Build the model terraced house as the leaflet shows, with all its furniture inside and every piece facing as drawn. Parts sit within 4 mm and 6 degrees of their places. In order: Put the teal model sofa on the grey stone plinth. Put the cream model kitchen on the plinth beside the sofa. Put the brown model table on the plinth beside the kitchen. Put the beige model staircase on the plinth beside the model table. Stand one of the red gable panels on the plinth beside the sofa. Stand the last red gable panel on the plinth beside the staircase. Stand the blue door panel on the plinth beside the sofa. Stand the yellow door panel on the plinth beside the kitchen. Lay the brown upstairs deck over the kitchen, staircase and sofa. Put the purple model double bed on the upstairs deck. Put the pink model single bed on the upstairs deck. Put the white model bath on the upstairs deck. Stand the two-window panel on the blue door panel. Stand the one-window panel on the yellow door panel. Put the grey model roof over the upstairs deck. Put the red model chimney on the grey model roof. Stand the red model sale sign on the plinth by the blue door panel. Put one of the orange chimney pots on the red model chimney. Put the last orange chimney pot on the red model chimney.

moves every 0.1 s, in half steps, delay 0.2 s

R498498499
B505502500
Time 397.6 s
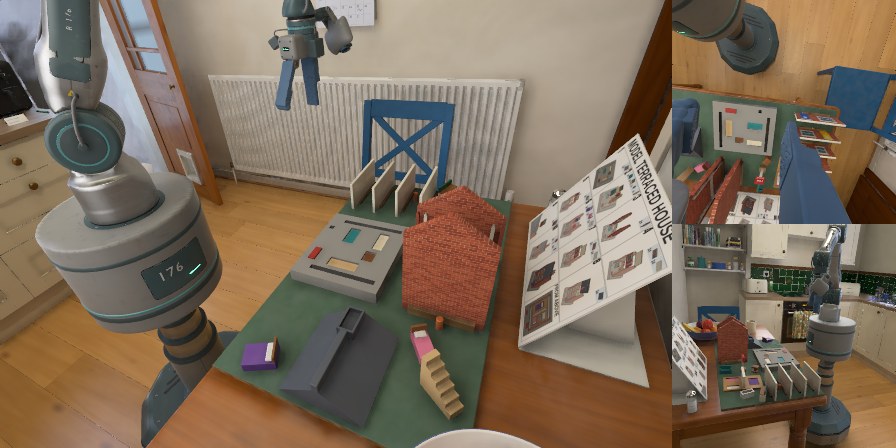C535 R480563469499600499559501581090e401457436

B517506500
B532510500
R503500497 B542513500
B542514500
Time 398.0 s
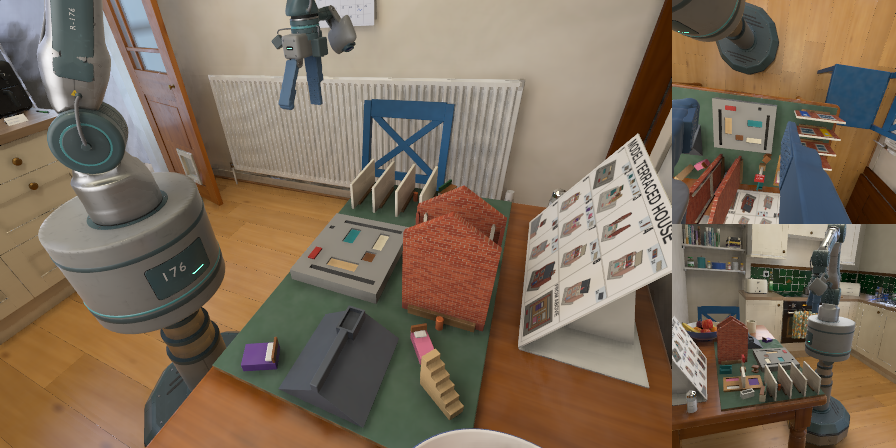C535 R486563467500600499559501581090e408457434

B534511500
B519506500
hold
hold
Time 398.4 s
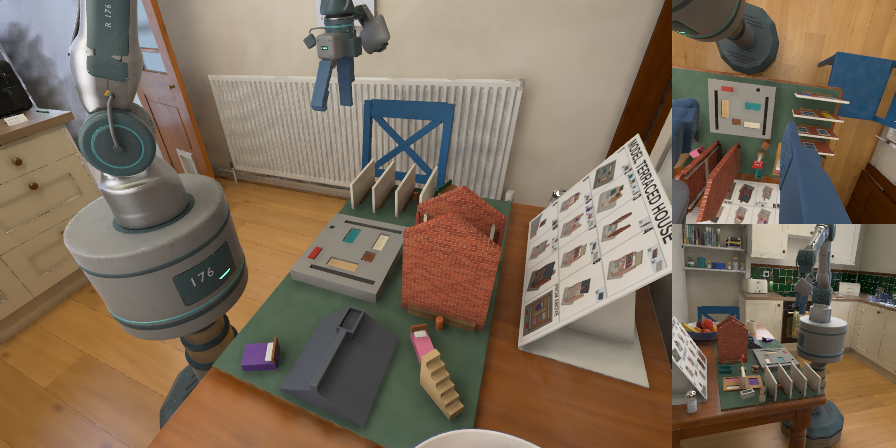C535 R502563462499600500559501581090e421457430

hold
hold
hold
hold
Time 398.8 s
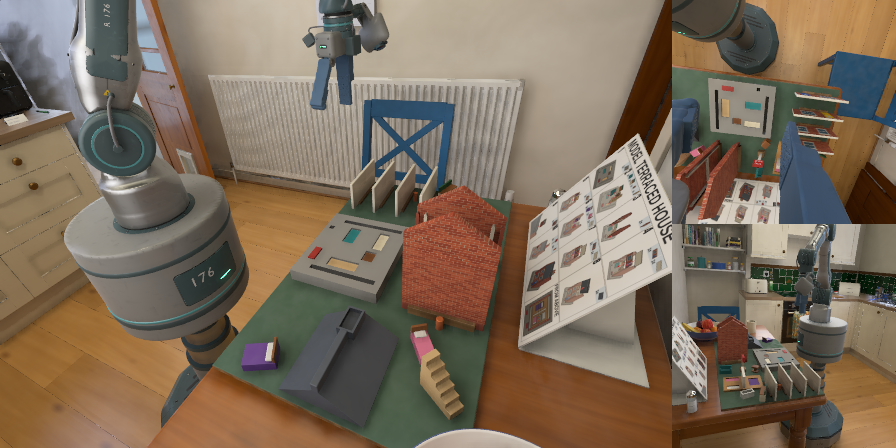C535 R501563463499600499559501581090e422457430

hold
R498500499
R498508499e504512502
R498522499e502526501
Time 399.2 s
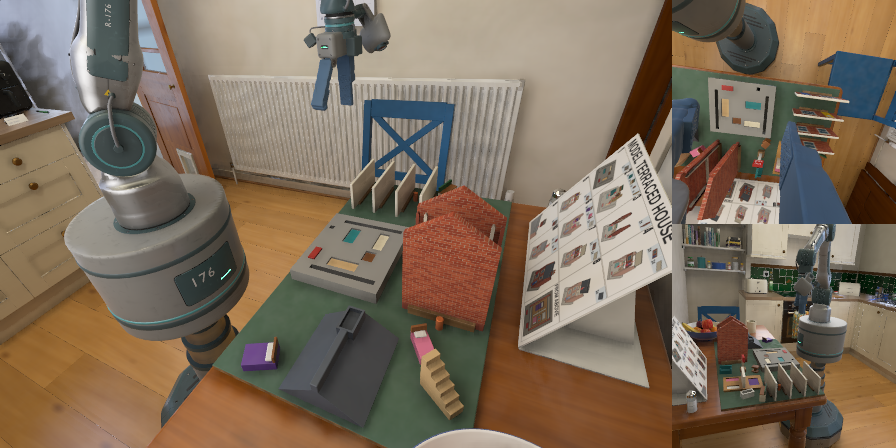C535 R501563462499600499559501581090e422457430

R496536500e502540501
R496548500e504546502
R496550500e505546502
R498544499e504544502
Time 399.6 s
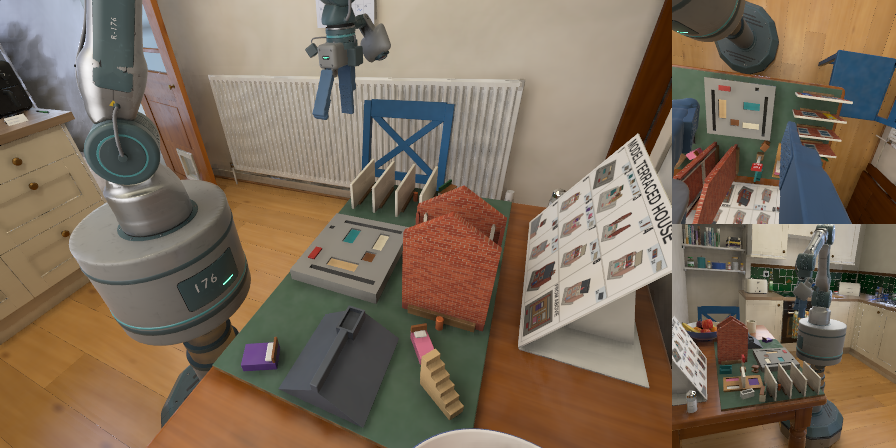C535 R501571462499600499559501581090e422464430

R498540499e504544502
R498542499e504544502
R498538499e502542501
R497538501e502542501
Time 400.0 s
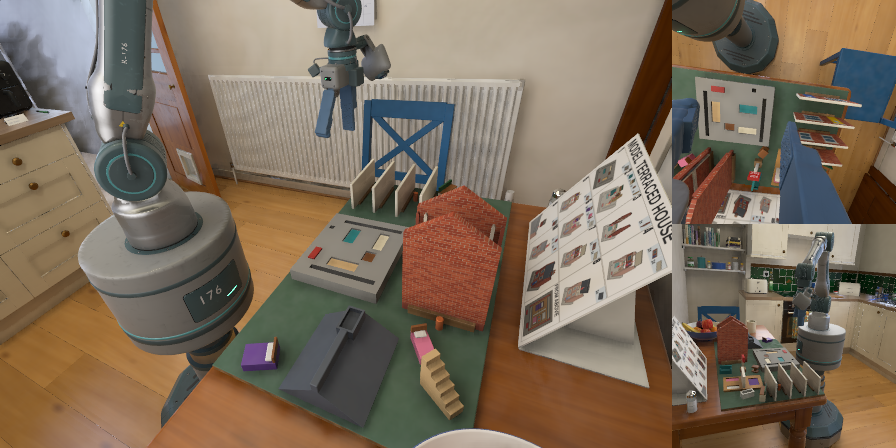C535 R501581462499600499559501581090e423474430

R496538500e502542501
R496536500e500542500
R498524499e496540498
hold
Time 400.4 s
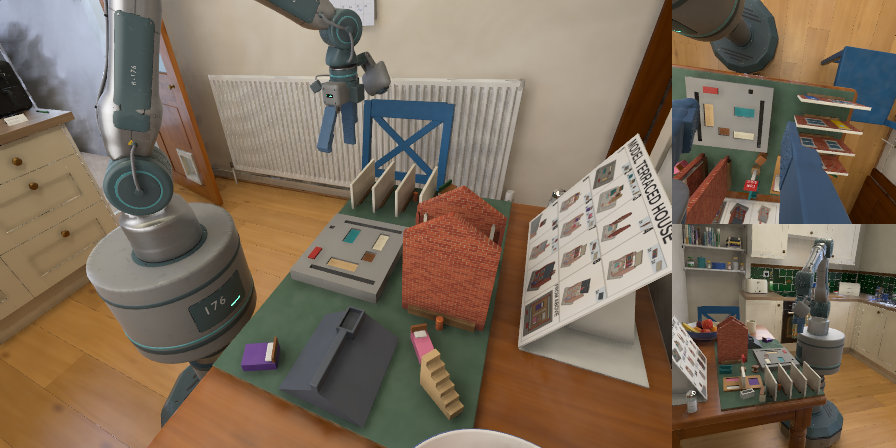C535 R500589463499600499559501581090e422482430

hold
hold
hold
hold
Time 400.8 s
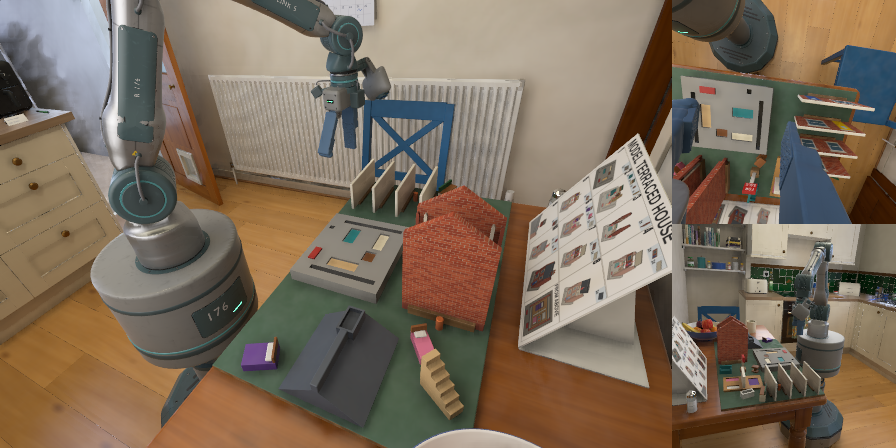C535 R501590463499600499559501581090e422485430

R505498494500500500460
R515498485500500500460
R534498473500500500460
R550498461500500500460
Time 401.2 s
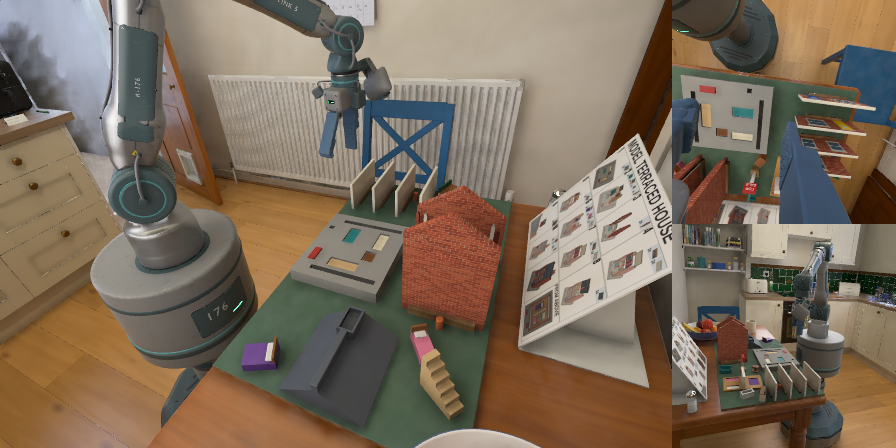C535 R502591461499600499559501581088e423485430

R567498449500498500475
R578498443
R581498440
R582498438
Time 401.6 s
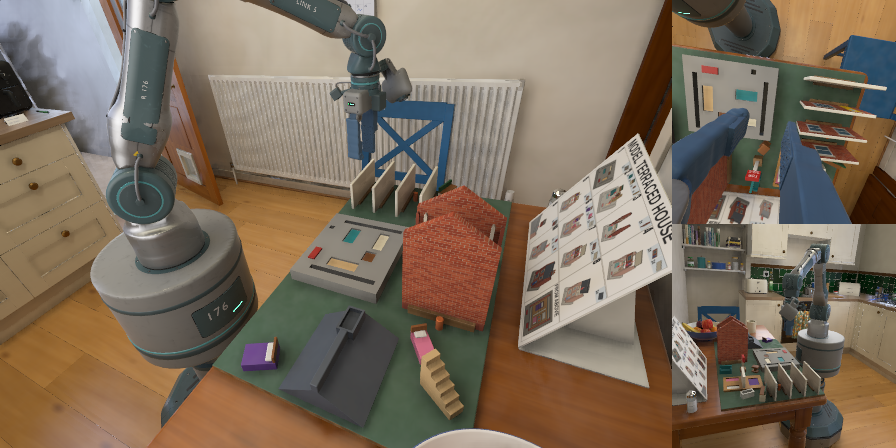C535 R516591451498600500558501582044e433489428

R582498438
R582498438499498497500
R584498439
R582498438
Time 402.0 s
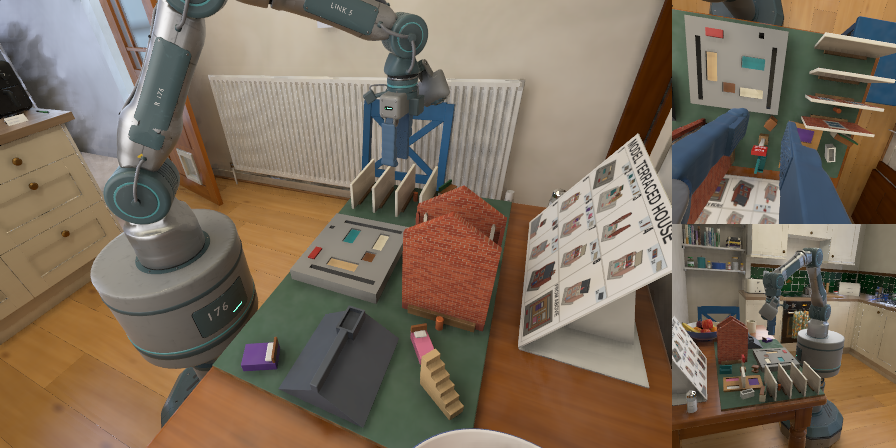C535 R535591439498600500557501582044e446496425

R581504440500498500500
R580512439
R579526441
R575536444
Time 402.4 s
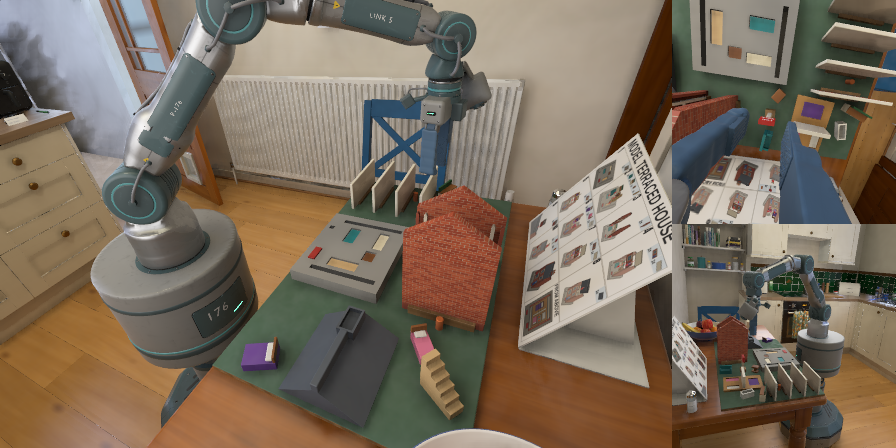C535 R553592426498600500556501583044e461508420

R568552449499498497500
R560564454
R547578464
R536586472
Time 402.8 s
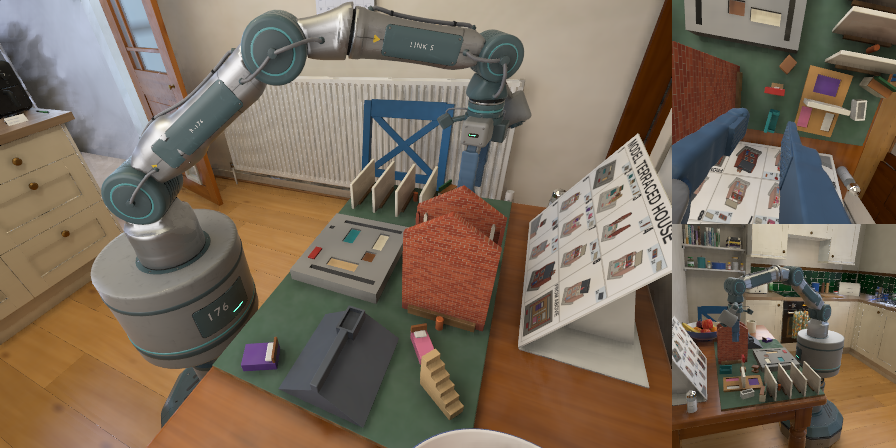C535 R568603415498600500556501583044e475525416

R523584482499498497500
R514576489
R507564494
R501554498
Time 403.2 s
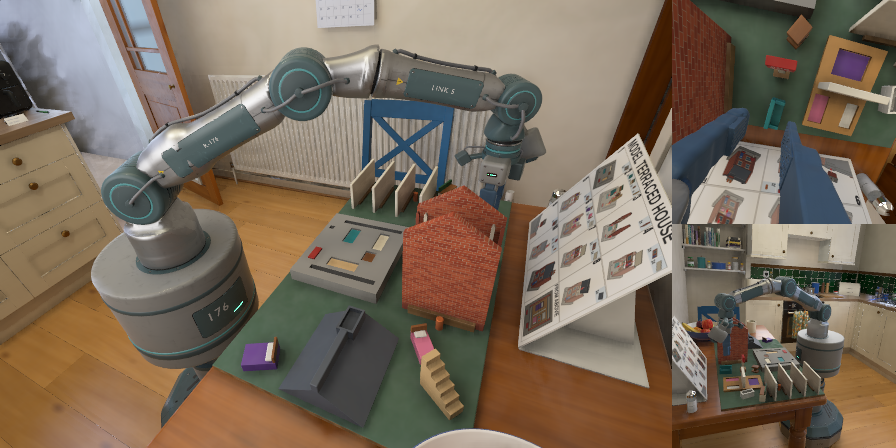C535 R575621411498600500555501584044e482538414

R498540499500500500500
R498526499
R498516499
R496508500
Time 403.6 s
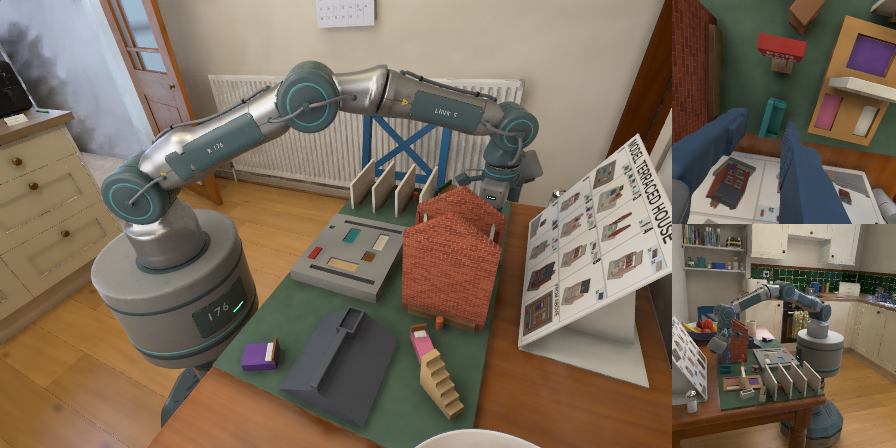C535 R575631410498600500555501584044e484542413

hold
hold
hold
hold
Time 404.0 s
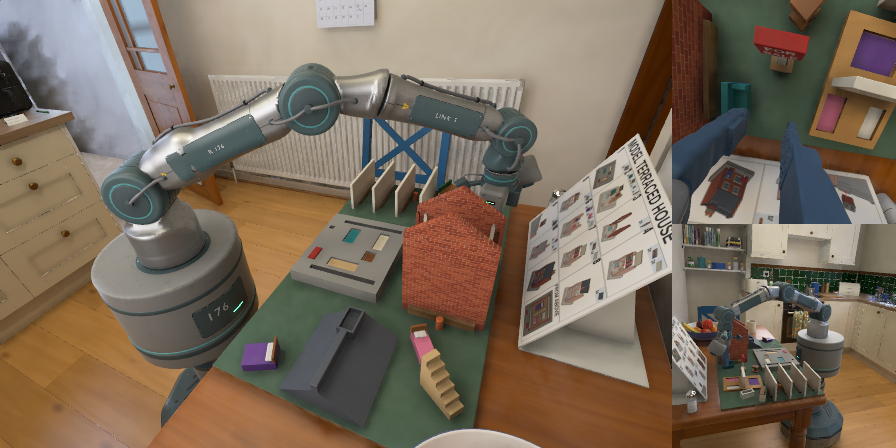C535 R575632410498600500555501584044e484543413

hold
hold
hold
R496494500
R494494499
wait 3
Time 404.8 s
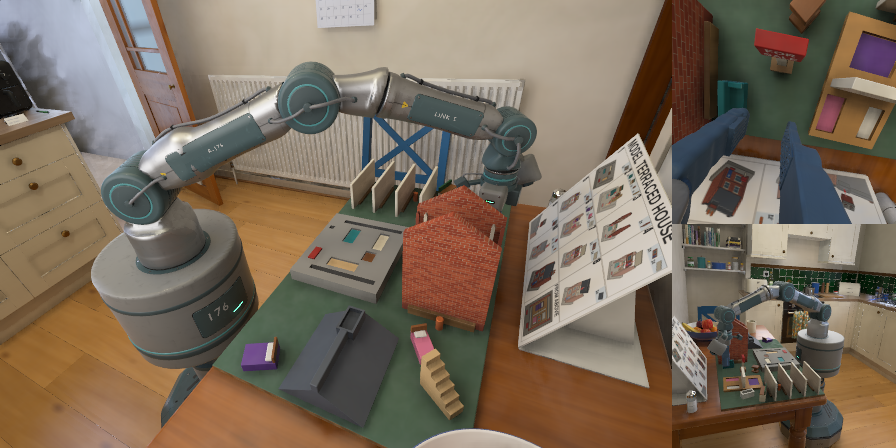C535 R575632410498600500555501584044e484542413

R496490498500508500534
R496480498499516497500
R497472497497530497500
R494468493497544497500
R494466484497556497500
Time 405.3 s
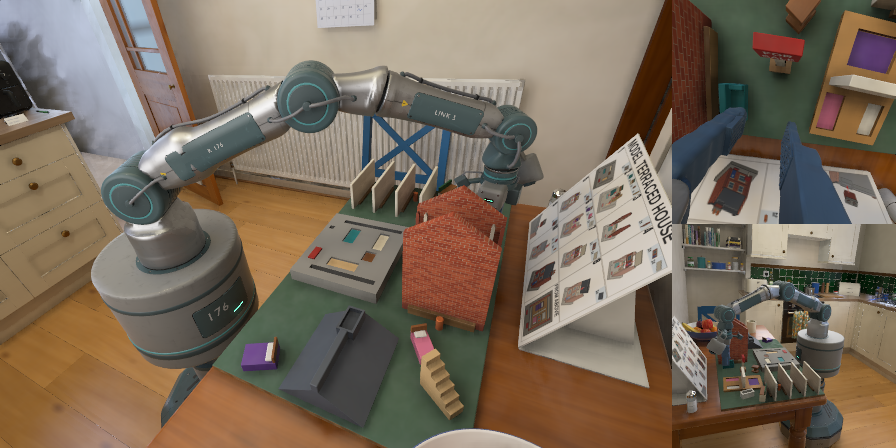C535 R575629410499600499561501579068e483540414

R491466476495562496500
R488470468495564498500
R487476466495564498500
R486482463494564499500
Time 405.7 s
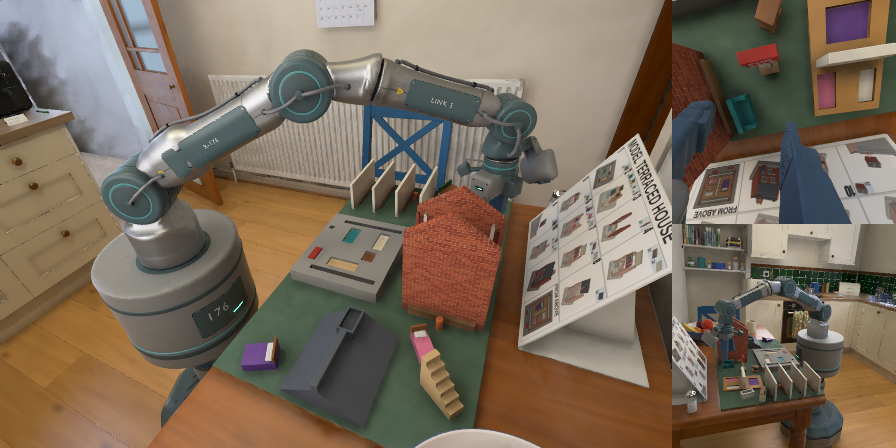C535 R574623406501600496588501547078e480535412

R484486462494566499500
R485492460494566499500
R485496460493564501500
R485510465493558501500
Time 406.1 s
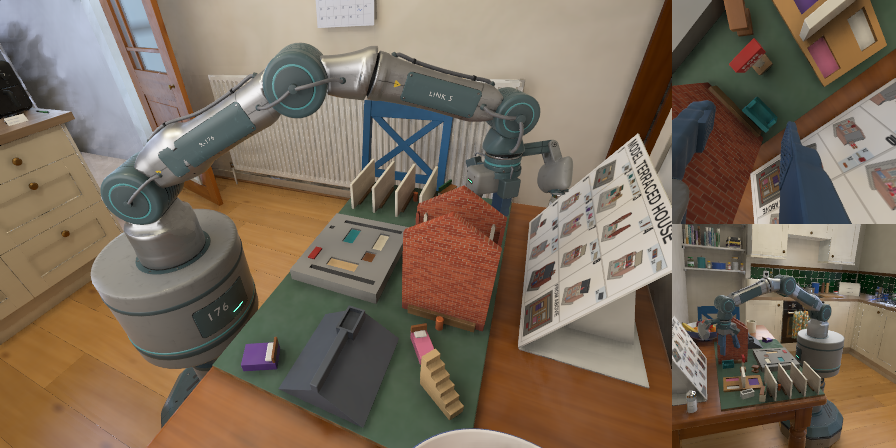C535 R572620399499600492600501500078e480533410

R488522473495552502500
R491534485497532501500
R494540493
R496534500
